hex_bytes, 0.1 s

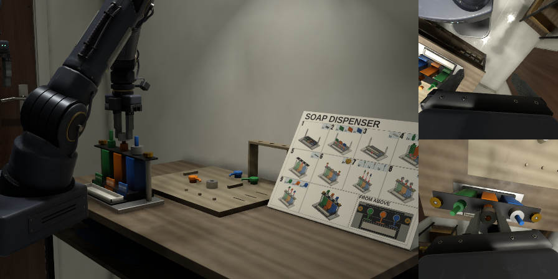R -256 223 1452, 0 100 0, 81 0 -58, 35. L -641 68 1445, 0 100 0, -93 0 37, 110. Base. Camera 1192, 0 16 99, 100 0 0

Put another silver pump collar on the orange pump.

800802818800800800BA9800800800800800800000800800800
